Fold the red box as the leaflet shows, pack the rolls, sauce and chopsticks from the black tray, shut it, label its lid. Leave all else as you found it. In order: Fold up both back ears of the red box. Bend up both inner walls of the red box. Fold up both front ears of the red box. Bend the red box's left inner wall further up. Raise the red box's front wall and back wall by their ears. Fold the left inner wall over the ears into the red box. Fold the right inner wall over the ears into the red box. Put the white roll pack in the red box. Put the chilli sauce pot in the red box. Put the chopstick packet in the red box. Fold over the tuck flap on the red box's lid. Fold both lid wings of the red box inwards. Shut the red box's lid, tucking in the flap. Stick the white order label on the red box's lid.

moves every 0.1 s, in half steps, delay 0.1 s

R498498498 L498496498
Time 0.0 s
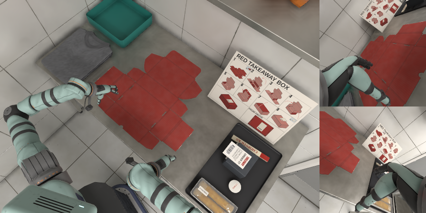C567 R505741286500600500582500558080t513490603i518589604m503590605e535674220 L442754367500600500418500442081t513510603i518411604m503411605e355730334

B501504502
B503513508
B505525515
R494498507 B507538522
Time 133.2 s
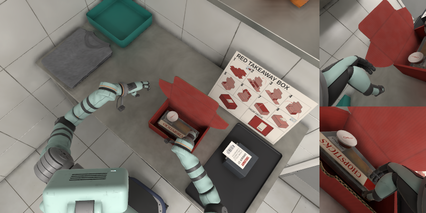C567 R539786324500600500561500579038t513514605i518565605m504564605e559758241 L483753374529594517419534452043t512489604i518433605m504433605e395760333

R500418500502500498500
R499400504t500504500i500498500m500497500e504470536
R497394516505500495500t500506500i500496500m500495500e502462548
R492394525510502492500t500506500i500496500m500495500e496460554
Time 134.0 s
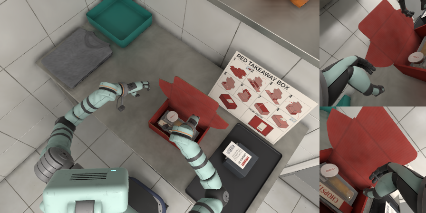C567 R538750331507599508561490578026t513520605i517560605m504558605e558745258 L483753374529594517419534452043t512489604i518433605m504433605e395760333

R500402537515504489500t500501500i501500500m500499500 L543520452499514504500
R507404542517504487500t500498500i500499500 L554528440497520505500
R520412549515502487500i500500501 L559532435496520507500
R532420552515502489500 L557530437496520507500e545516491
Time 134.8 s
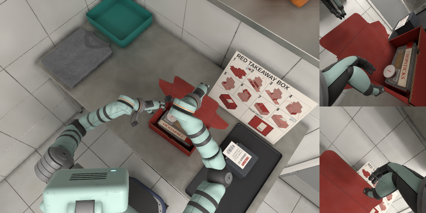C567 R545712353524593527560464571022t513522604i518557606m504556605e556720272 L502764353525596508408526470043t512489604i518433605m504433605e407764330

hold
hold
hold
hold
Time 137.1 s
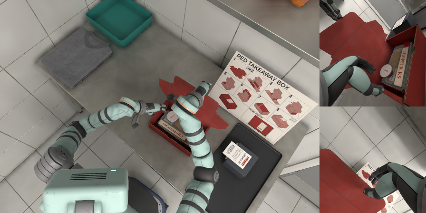C567 R547716356524593529560462571022t513522604i518557606m504556605e547732275 L502768353525597508408526470043t512489604i518433605m504433605e407766329

R504552499512500490500 L499520496
R499552496519500486500 L500512498
R496540491525500481500 L500506498
R496526491527500477500
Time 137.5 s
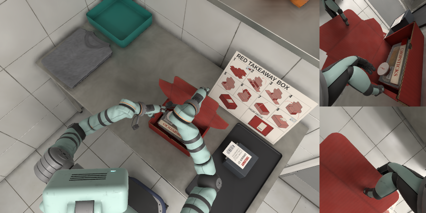C567 R547728356533586539556450566022t513522604i518557606m504556605e551739269 L502771352525597508408526470042t512488604i518433605m504433605e406767327

R493516492528500475500e525516469 L502506500t501502501
R493512492528500475500 Lt501503501
R495512493528498475500
R497514495528498475500t500501501i500497499
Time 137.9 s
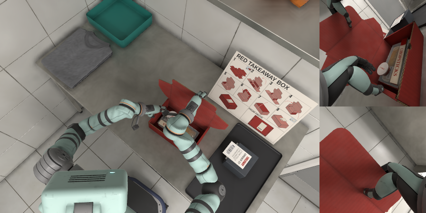C567 R546729354546571553546430554024t513521604i518559606m504556605e556743262 L502771352524597508408526471041t512487604i518433605m504433605e406767327

R497514495530500476500 Lt502504500
R497514495530502474500t500502500i500496499e510508484 Lt502505500
R497514497530502474500i500496500
R498514498530500474500t500502500i500496500 Lt502505501
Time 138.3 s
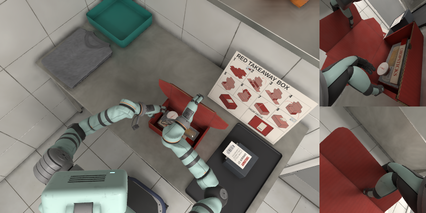C567 R545730353557545568530411534023t513521605i518558605m504556605e558746257 L502771352524597508408526470042t512487604i518433605m504433605e406767327

R498512498528500473500t500501500 Lt502505501
R497508497524502477500
R495496493508502490500t500499500i500497500 Lt502505501
R492484490493500505500
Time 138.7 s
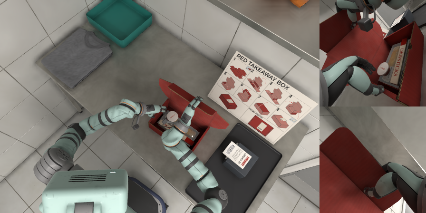C567 R544731352563523574515403517021t513523605i518556605m504556605e558748255 L502771352524597508408525471042t512488604i518433605m504433605e406767327

R492474490482500517500e503492505 Lt502505500
R492468490475502521500e498490510 Lt502506500
R494470490471502522500t501503499e491494514
R494474490470500524500i500501499m500501500e484498517
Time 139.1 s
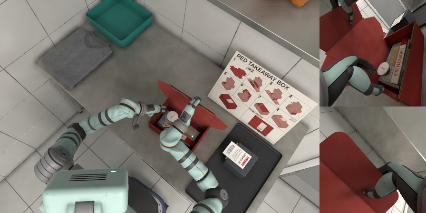C567 R543727350559542569527409532022t512520605i518554605m504556605e559747256 L502771353524597508408525470043t513488604i518433605m504433605e406767327

R495478493472500525500t500500499i500503500e479500520
R497480495472500525500t500499500e474500525
R497482495470500524500e469500528
R497484495471500522500i500501500e465498531
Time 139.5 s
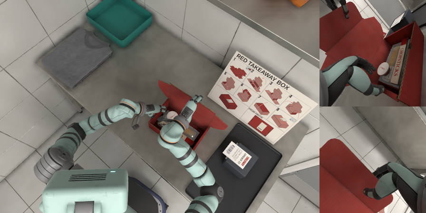C567 R541724348548566558543425551023t513521604i518557605m504557605e554747260 L502771353524597508408525471043t513488604i518433605m504433605e406767327

R498486498477502520500i500501500e467496528 Lt501507501
R498488498482502515500
R500492498490500508500
R500496498
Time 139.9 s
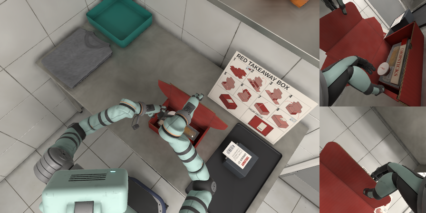C567 R541722347539580545552441562024t513521604i518557605m504557605e547747266 L502771353524597508408525470042t513488605i518433605m504433605e406767327

hold
Lt501508500
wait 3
R502498500 Lt501508499
hold
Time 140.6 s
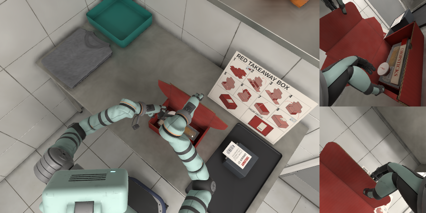C567 R541722347538581545552441562024t513521604i518558605m504557605e547747266 L502771353524597508408525470043t513488605i518433605m504433605e406767327

R500496500
Lt501508500
hold
R500498500498500502500t500505500i500495500m500495500
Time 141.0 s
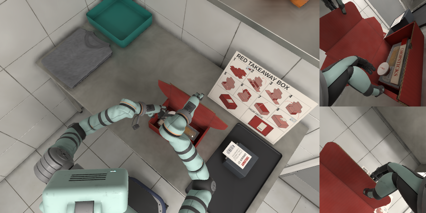C567 R541722348538581545552441562024t513521604i518558605m504557605e547746266 L502771353524597508408525470043t513489604i518433605m504433605e406767327

R503496503495500505500e505488507 Lt501508501
R505494505495500505500t500502500i500499500m500499500e508482508
R507494506495500505500t501510497i500494498m500497498e507482508
R505494503495500505500t500502500i500498500m500499500e505484507
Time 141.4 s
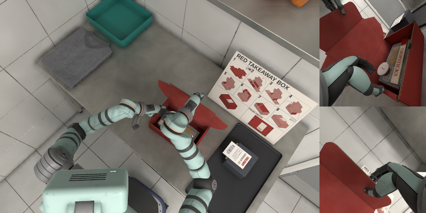C567 R541721349536583542554445564016t513525604i518554605m504554605e547745268 L502771353524597508408526471043t513489604i518433605m504433605e406767327

Rt501510497i500492498m500495499
Rt501516494i499489496m500493498
Rt499496502i500503501m500501501
Rt499491503i500505502m500498501
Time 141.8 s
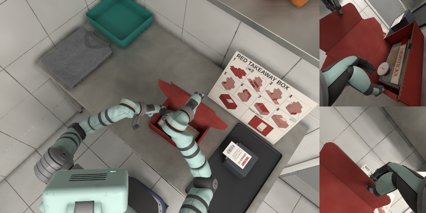C567 R542721349534585541555447565000t514535602i517546603m504548604e548743268 L502771353524597508408525470043t513489604i518433605m504433605e406767327

Rt500497501i500501501m500501501 Lt501509500
Rt501513495i500490497m500495498
Rt503524490i499484494m500492497
Rt500500502i500499501m500496501
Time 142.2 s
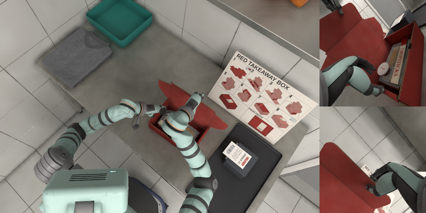C567 R542721349534585541555447565003t513532603i517547604m504548605e548743268 L502771353524597508408525470043t513489604i518433605m504433605e406767327

Rt500499501i500499500m500501500
Rt501509496i500493497m500497498
Rt503520489i499487493m500494495
Rt503520489m501493496
